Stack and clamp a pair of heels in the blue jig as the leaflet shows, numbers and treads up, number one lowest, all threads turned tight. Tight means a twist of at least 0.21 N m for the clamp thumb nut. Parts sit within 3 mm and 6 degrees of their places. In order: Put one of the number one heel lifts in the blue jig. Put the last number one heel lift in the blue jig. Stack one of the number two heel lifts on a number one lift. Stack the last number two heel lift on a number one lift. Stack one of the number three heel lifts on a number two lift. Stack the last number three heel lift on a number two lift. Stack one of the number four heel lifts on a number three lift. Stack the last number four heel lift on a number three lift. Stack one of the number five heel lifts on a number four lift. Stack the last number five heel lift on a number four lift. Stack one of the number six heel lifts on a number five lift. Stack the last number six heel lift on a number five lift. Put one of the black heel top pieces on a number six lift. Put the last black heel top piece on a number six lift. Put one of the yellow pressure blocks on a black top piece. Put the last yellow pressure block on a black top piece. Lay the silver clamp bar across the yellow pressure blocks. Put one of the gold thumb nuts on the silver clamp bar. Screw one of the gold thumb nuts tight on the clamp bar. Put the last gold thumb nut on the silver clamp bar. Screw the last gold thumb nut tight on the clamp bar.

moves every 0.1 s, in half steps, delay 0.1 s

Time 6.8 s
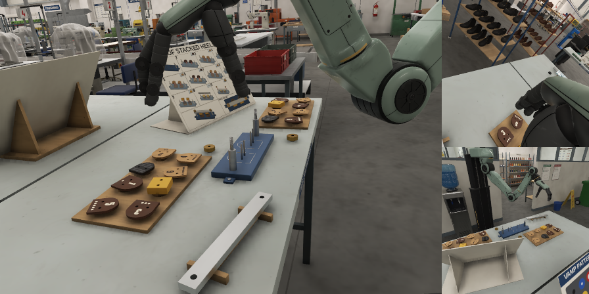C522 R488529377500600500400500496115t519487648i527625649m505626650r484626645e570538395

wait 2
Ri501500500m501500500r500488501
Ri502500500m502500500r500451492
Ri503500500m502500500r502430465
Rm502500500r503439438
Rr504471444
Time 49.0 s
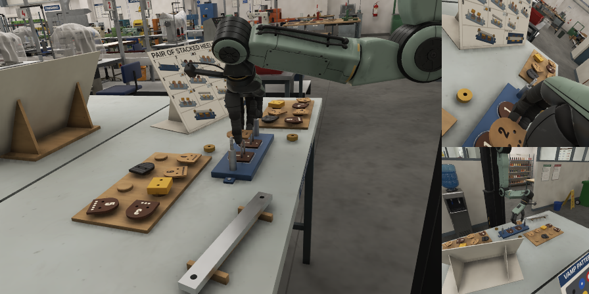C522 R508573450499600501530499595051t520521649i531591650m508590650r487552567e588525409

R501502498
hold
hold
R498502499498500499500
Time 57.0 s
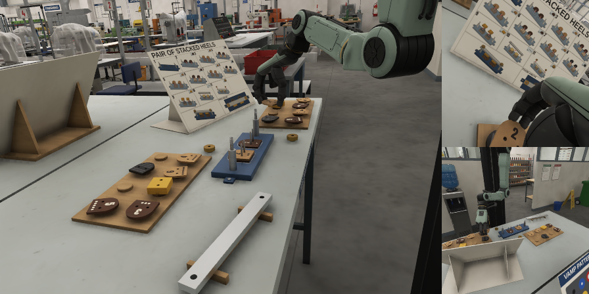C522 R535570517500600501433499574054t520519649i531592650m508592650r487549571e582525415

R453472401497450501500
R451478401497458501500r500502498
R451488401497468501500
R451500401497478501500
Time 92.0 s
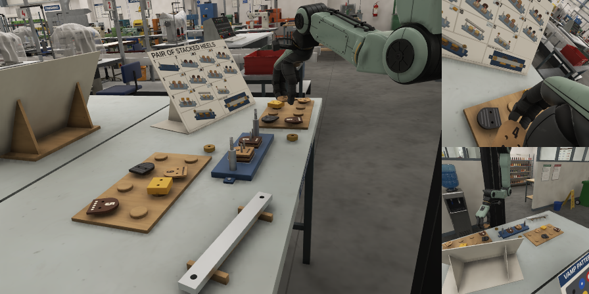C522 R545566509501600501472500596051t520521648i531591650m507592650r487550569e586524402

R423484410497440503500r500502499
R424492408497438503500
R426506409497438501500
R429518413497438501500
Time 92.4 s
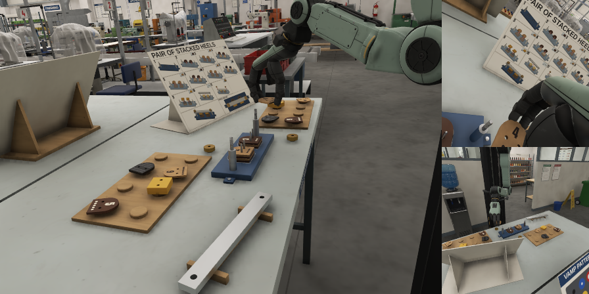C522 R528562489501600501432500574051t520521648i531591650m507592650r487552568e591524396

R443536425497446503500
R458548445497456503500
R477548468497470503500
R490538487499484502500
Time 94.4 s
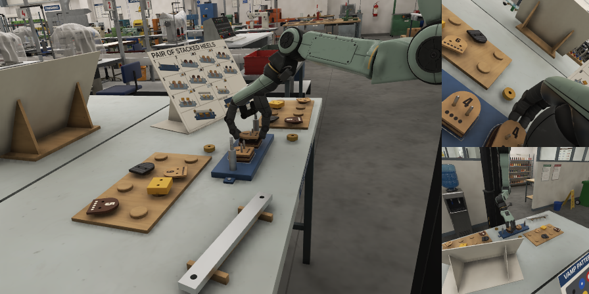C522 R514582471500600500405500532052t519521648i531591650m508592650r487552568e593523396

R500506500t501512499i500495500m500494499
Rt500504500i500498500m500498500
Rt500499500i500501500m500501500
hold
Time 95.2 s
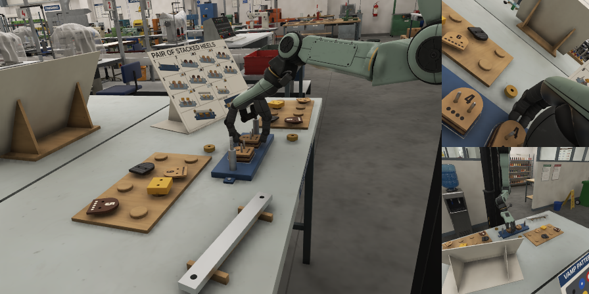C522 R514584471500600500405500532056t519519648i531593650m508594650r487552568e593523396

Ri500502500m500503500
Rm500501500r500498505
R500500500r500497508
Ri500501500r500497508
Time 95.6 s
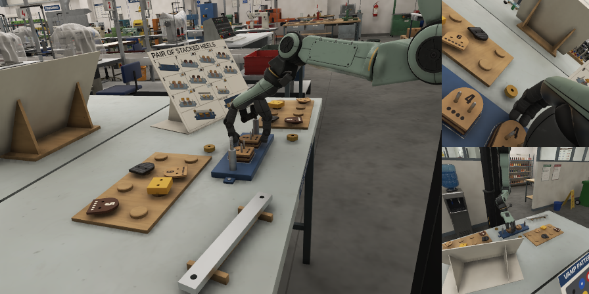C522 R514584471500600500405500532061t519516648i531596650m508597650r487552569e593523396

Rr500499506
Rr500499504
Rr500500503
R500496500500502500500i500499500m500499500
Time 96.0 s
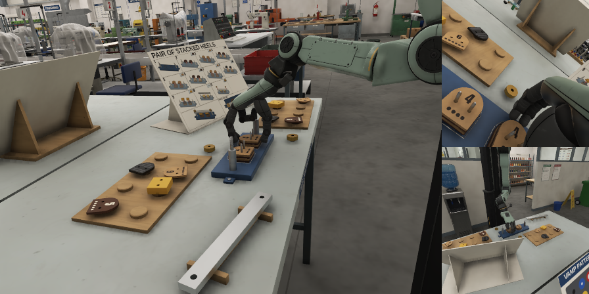C522 R514584471500600500405500532062t519516648i531597650m508597650r487549578e593523396

R503476508500510500500r500500501
R508458521500520500500
R521456548500538500500
R534464573500552500500
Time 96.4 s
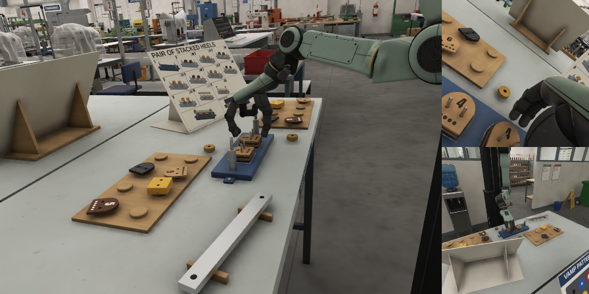C522 R515579473500600500408500539061t519516648i531596650m508596650r487549580e593523395

R548478590500558500500
R561494596501560498500
R574502591501558498500
R587504581501556498500
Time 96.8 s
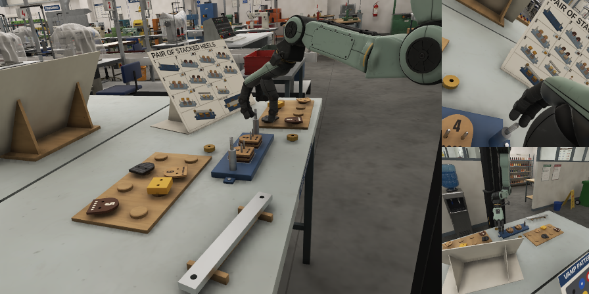C522 R525574492500600499433500574061t519516648i531596650m508596650r487548580e590524398

R592502575503556499500
R591498572503556497500
R578502562502552496500
R559510550502546496500
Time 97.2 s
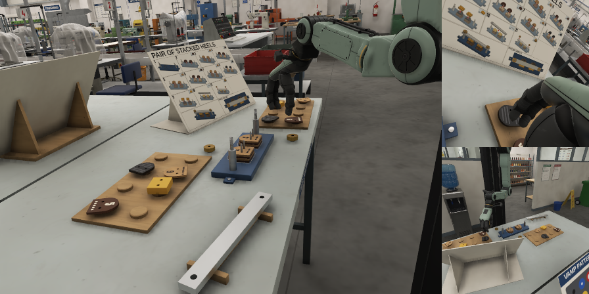C522 R545574509499600499470500595061t519516648i531596650m508596650r487548580e587524401

R537520531502532496500
R518528514501520498500
R507520505501510498500
hold
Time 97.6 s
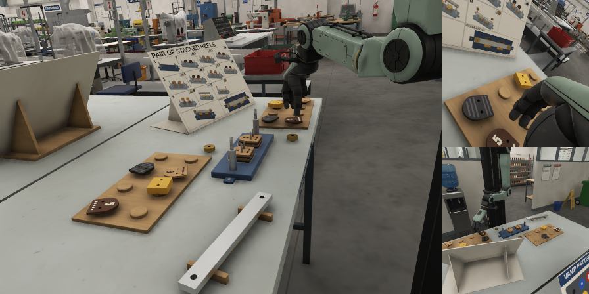C522 R554578516499600499495501600061t519516648i531596650m508596650r487548580e585525404

hold
R500510500503498499500
R500522500503496499500
R500526500
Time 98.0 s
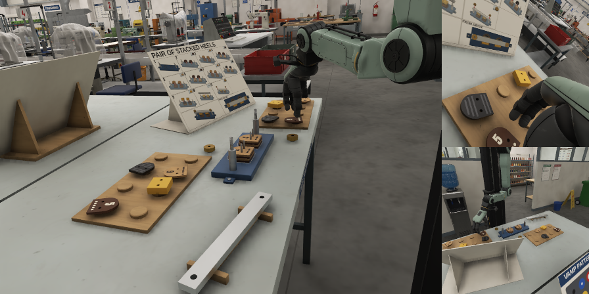C522 R554581516500600500496500600061t519516648i531596650m508596650r487548580e585525404

R500526500
R500522500
R500518500t501502500i500498500m500498500
R500510500t501505500i500495500m500495500
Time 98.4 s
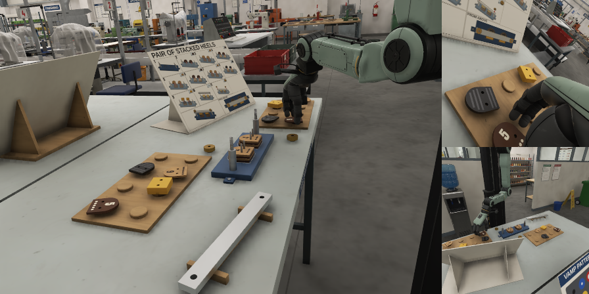C522 R554585516500600500495500600061t519516648i531596650m508596650r487548580e585525404

Rt500509500i500492500m500492500
Rt500511500i500490500m500490500
Rt500502500i500499500m500499500
Rt501506499i499498499m500499499r500500498
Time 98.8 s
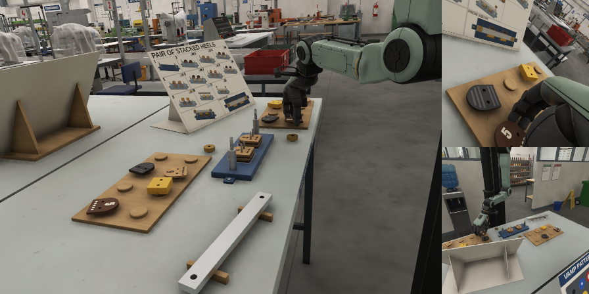C522 R554587516500600501495499600048t519522649i531590650m508589650r487548580e585525404

Rt502512498i499496499m499497498r500500496
R501498498t501514498i499494499m499495498
R498480495500502500500t501515498i499491499m500492499r500500496
R490456487497506501500r500500497
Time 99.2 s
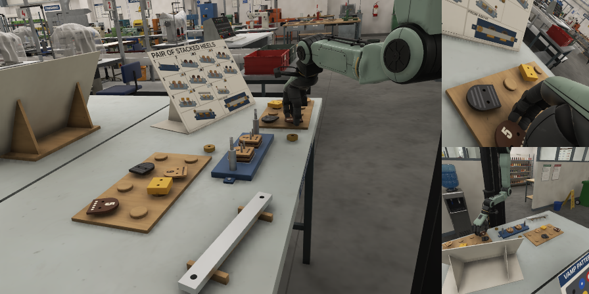C522 R554586516500600501495499600047t520524648i531590650m508589649r487549576e585525404

R475440467497514501500r500500497
R460436446500522500500r500501497
R451442433500524500500r500501497
R448454429498522499500
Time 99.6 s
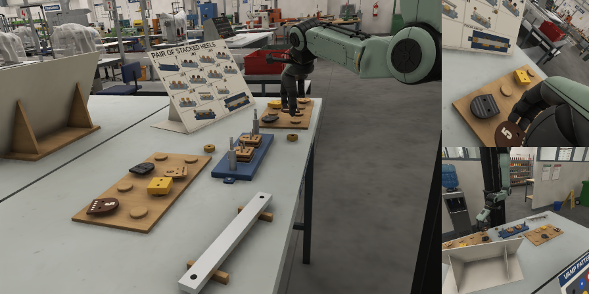C522 R549575509500600500505500600047t519523649i531589650m508588650r487549572e588524401

R447464427498520499500r500501497
R444472428497516501500
R441478424497512501500
R440484422r500501498
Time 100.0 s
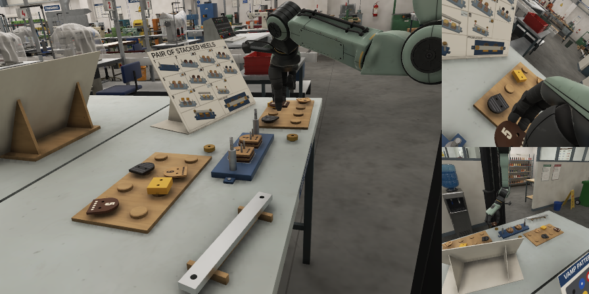C522 R535565491500600501522499598047t519523649i531589650m508588650r487550569e593524401

R439492419496502500500
R439498415496500500500
R438502412497496501500
R439508410497494501500
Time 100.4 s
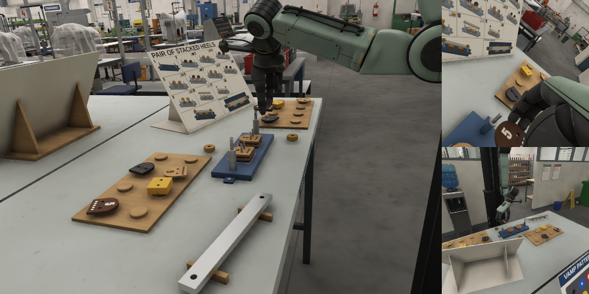C522 R524563475500600501524499597046t519523649i531589650m508588650r487551567e594524404

R441514409
R446524418496496500500
R457536433496496500500
R472540455
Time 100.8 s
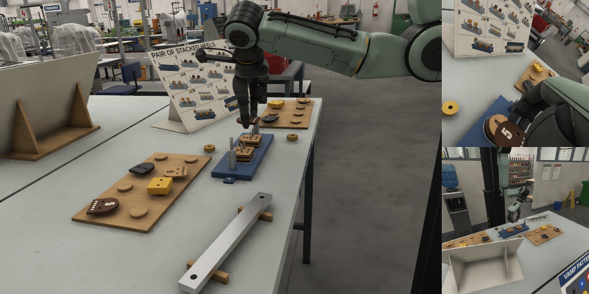C522 R511566456500600501521499598046t519523649i531589650m508588650r487551567e592524408

R486538477
R495526491
hold
R500502500
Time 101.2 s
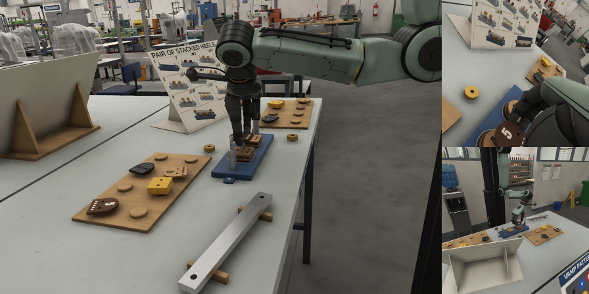C522 R507574450500600500520500598046t519523649i531589650m508588650r487551567e590525408

hold
hold
R500502500500498500500
R498504499
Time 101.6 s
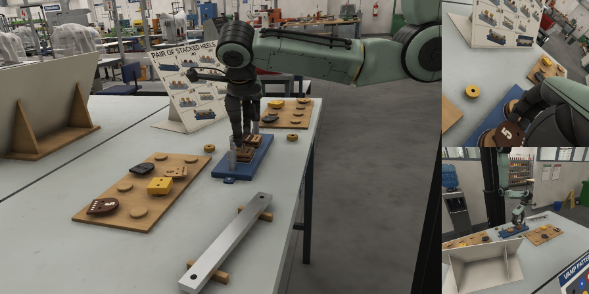C522 R507574450500600500520500598046t519523649i531589650m508588650r487551567e590525408

R498506499
R498508499
R500510500
R500512500
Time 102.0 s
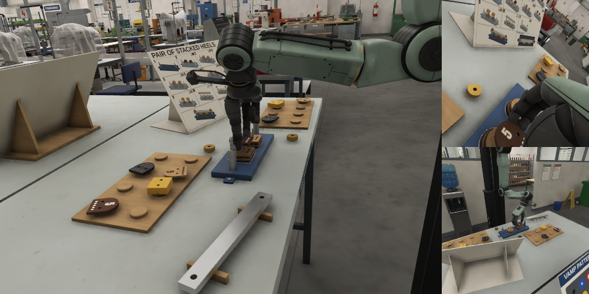C522 R507576450500600500519500598046t519523649i531589650m508588650r487551567e590525408

R500514500
R500516500
R500516500
R500518500
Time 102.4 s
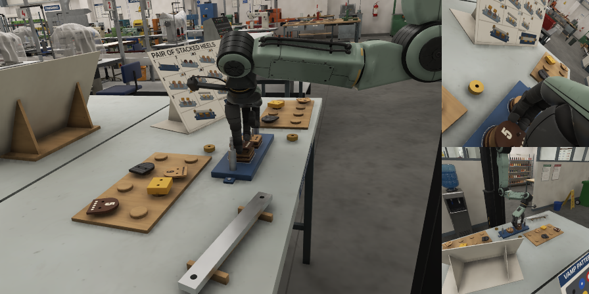C522 R507579450500600500519500598046t519523649i531589650m508588650r487551567e590525408

R500514500
R500508500i499493499
Rt500507499i500497500m500497499
Rt500499500i500500501m500500501
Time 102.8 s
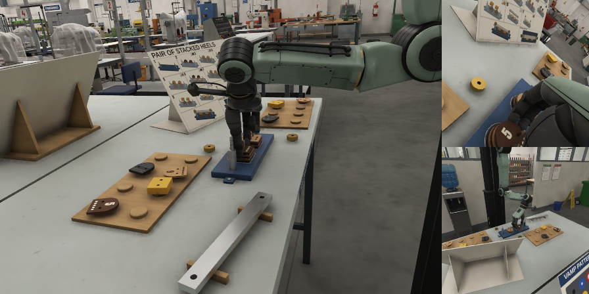C522 R507582450500600500519500598046t519523649i531589650m508588650r487551567e590525408

Ri500501500m500501500
Rt500499500
Ri500501499m500501499
Rt500499500i500502500m500502500
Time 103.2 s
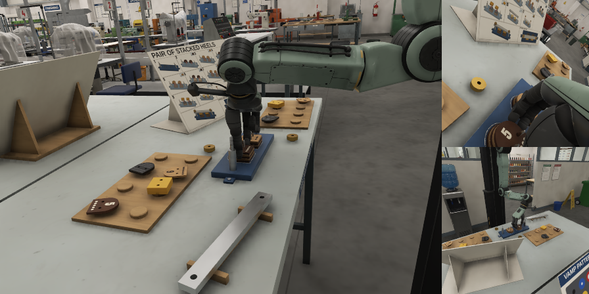C522 R507582450500600500519500598050t519521649i531591650m508590650r487551567e590525408

Rt500497500i500503500m500503500
Ri500502500
Rt500498500i500501500r500499502
Rt501500500i500499500r500498506
Rt500501500r500497508
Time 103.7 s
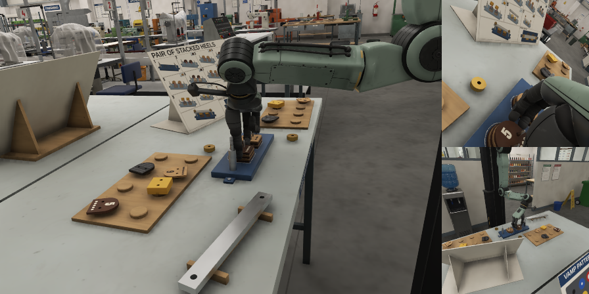C522 R507582450500600500519500598055t519519649i531593650m509593650r487551568e590525408

Rr500498508
Ri500501500r500499507
R496484500500498500500t500496500i500504500m500504500
R489460504500494500500i500505500m500505500
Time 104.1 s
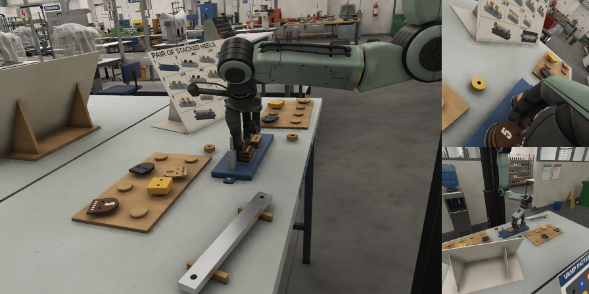C522 R506582450500600500519500598055t519519649i531593650m509593650r487548578e590525408

R462454497500492500500t500496500
R425462481500494500500
R402476460
R398490443
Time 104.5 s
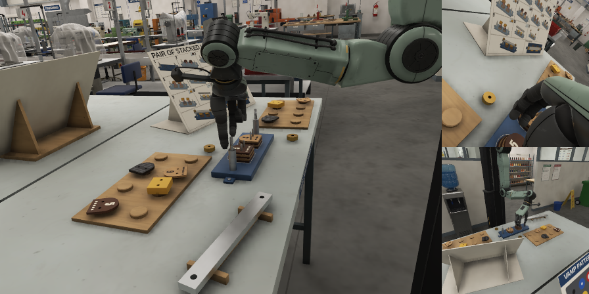C522 R492572446500600500514500599063t519515649i531597650m509598650r487548579e577525410

R401496431
R406496425
R410496422498498499500
R409496424498494499500
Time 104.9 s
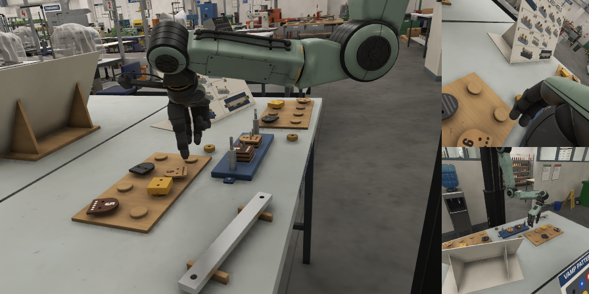C522 R473572432500600500514500599063t519515649i531597650m509598650r487548579e561522408

R408496425497488501500
R405494426499482502500
R405496426499478502500
R406500429497474501500
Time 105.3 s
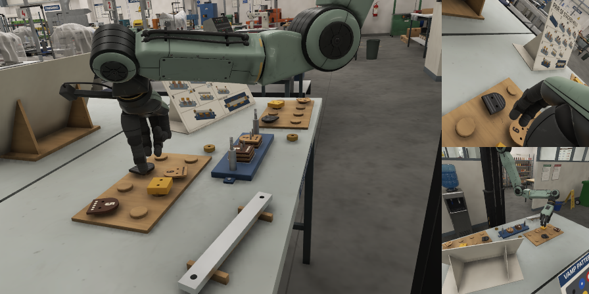C522 R452571415501600501504499600063t519515649i531597650m509598650r487548579e542515401

R414510437497472501500
R427522447498472504500
R450530463498480504500
R475534483499488502500
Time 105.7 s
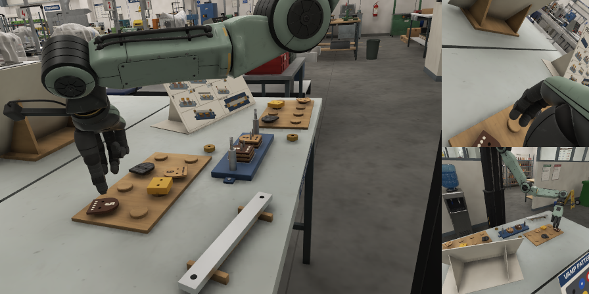C522 R435575402501600500484500599063t519515649i531597650m509598650r487548579e527506394

R491526496
R497512501
R499502502499498502500
hold
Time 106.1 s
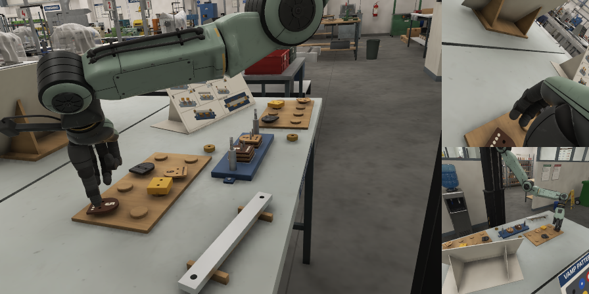C522 R432579400500600500480500598063t519515649i531597650m509598650r487548579e523503393

hold
R501504498500498500500
R502510494500496500500
R503514493500494500500
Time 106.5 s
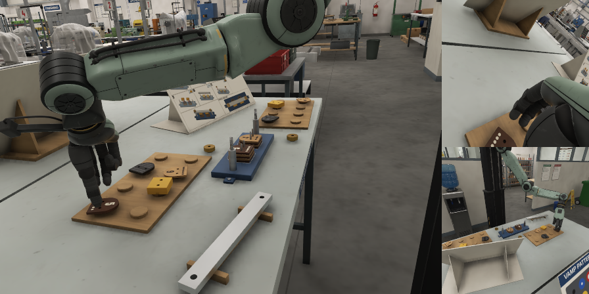C522 R432579400500600500479500598063t519515649i531597650m509598650r487548579e524504393

R502514494500494500500
R502516496
R500522500
R500522500
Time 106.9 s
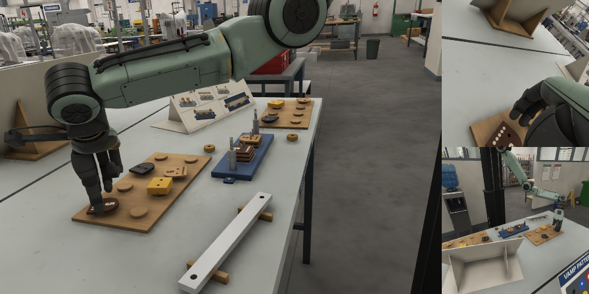C522 R433583399501600500476500597063t519515649i531597650m509598650r487548579e524504392

R500518500t500501500m500499500
R500512500t500505500i500496500m500496500
R500506500t500508500i500493500m500492500
Rt500511500i500490500m500490500
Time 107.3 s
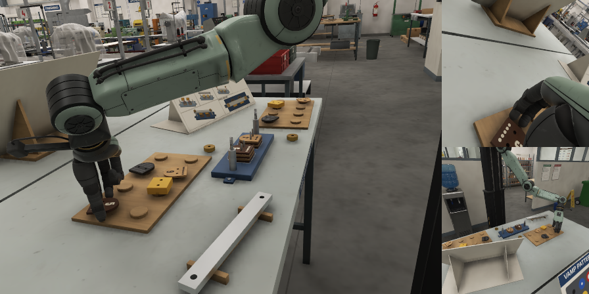C522 R433587399500600500476500597059t519518649i531595650m509595650r487548579e523503392

Rt500501500i500499500m500499500
Rt501505499i499498500m500499499r500501499
Rt501511498i499495499m499497498r500500497
Rt502514498i499493499m499494498r500500496
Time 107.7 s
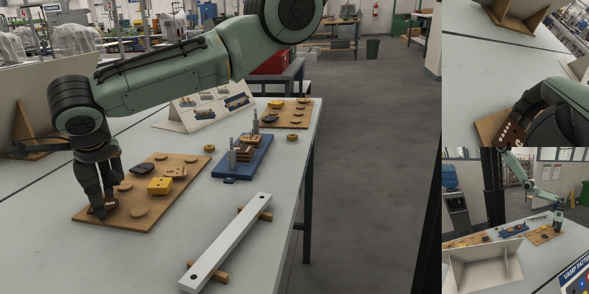C522 R433587399500600500476500597050t519522649i531592650m509591650r487548579e523503392

R502490505500496500500t501512498i499492499
R504474511500490500500t501514498i499490499m500493499r500500497
R513468521500484500500r500500497
R522468534499480502500r500500497
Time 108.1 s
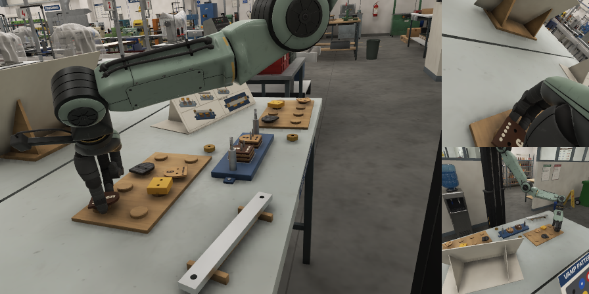C522 R433583400500600500471500596048t519523648i530591650m508589649r487548574e526505393

R529472543500480500500r500501497
R532474551500476500500r500501497
R538476562500470500500
R546478574500468500500r500501497
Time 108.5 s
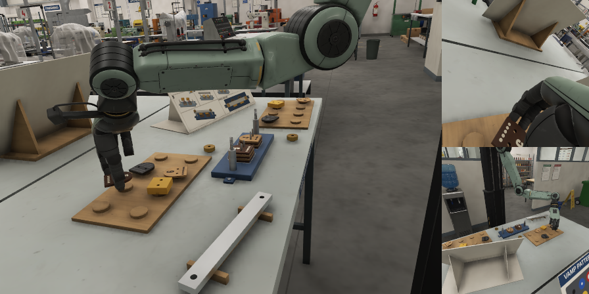C522 R440577410500600500454500589048t519523649i531591650m508589649r487549570e540514400

R552478586500464500500
R556480592500460500500
R554482591502460501500r500502499
R551482588502462501500
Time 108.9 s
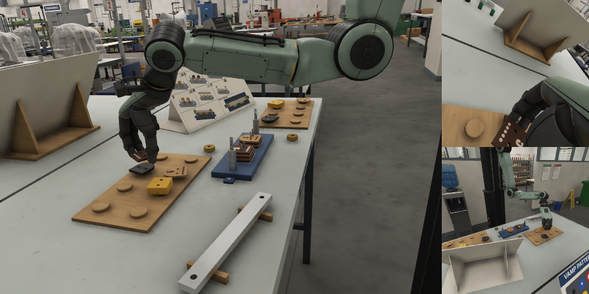C522 R452572429500600499431501572048t519523649i531590650m508589649r487550568e559522409

R548482586500464500500
R547480583500464500500
R549478584502466501500
R550478587503468499500
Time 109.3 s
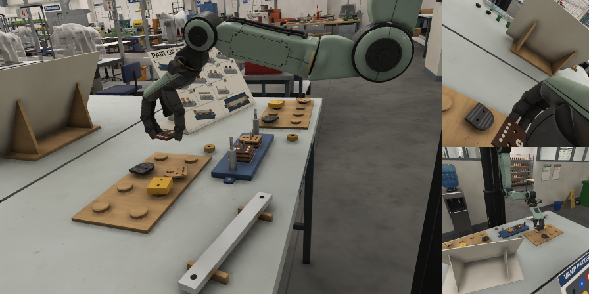C522 R463567448500600499413500549048t519523649i531590650m508589649r487552567e571524413

R551476589501468498500
R552474592500468500500
R550474591503470499500
R548476586503472499500
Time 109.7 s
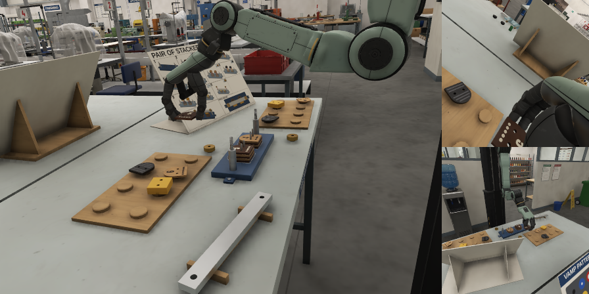C522 R474562468500600500404500526048t519523649i531590650m508589649r487552567e573524416

R541482572501474498500
R530490552501476498500
R519496532501482498500
R507500514
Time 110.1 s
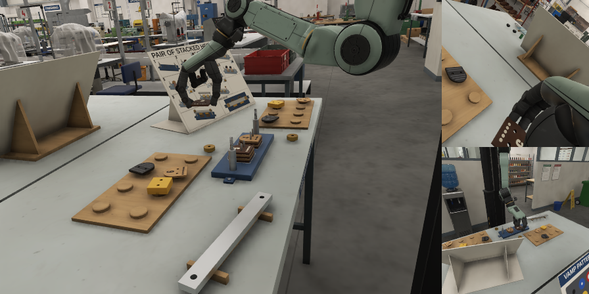C522 R482558483499600500400499507048t519523649i531590650m508589649r487552567e570523424

hold
hold
hold
hold
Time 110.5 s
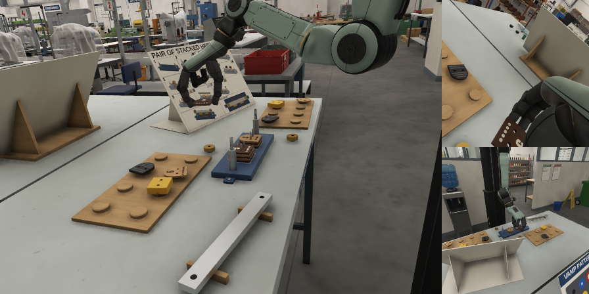C522 R483558484500600500400500505048t519523649i531590650m508589649r487552567e569522425

hold
B500500504
B500500511
B500500519
B500500526
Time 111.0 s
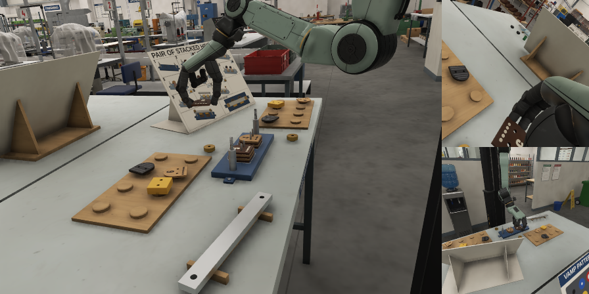C522 R482558482500600500400500504048t519523649i531590650m508589649r487552567e569522425

R499498497 B500500533
B500500540
B500500546
R501500498 B500500551
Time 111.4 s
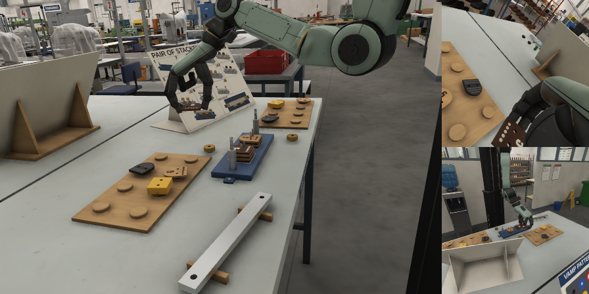C522 R475558469500600500400500494048t519523649i531590650m508589649r487552567e567522421

B500500555
B500500559
B500500562
B500500564
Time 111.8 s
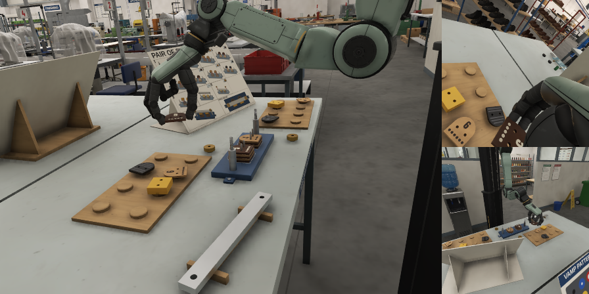C522 R466558446500600500403500477048t519523649i531590650m508589649r487552567e566522415

B500500566
B500500567
R499500497 B500500566
B500500564
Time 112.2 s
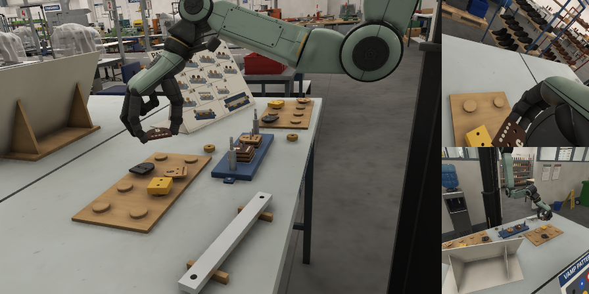C522 R461558414500600500410500456048t519523649i531590650m508589649r487552567e565522405

R500500500 B500500561
B500500558
B500500554
B500500550
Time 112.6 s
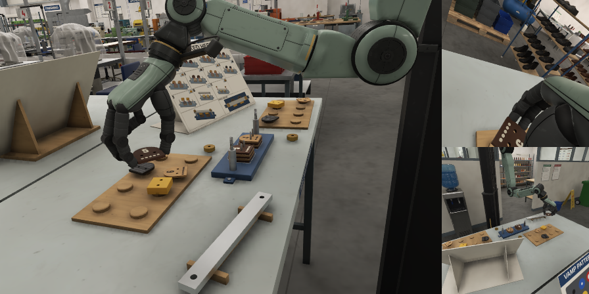C522 R462558390500600500419500442048t519523649i531590650m508589649r487552567e566522399

B500500545
R501500503 B500500539
B500500532
B500500524
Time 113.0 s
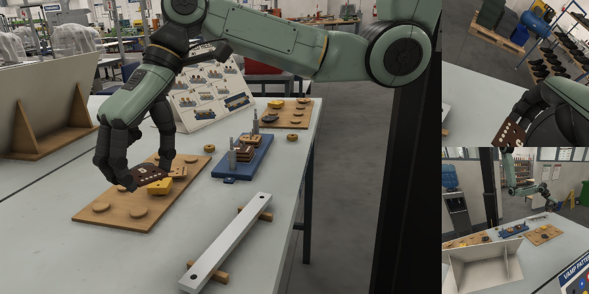C522 R466558370500600501428500431048t519523649i531590650m508589649r487552567e568522394

B500500517
R499500502 B500500510
B498500504
B493500500
